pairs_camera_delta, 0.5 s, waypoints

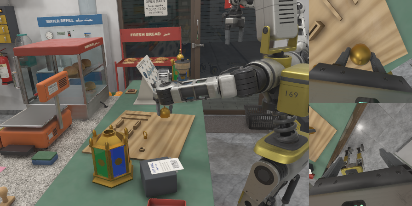R 434 -339 1416, 5 94 34, 76 -25 59, 110. L 55 50 1408, 5 94 35, 93 -17 32, 59. Base. Camera 603, -5 -94 -34

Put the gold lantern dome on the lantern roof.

R: position x=+0 y=+0 z=+0 | L: position x=-56 y=-2 z=-117 rotation rx=-2.3 ry=-36.5 rz=-13.9 grip=-14 | base forward=+0 left=+0 turn_left=+0.0
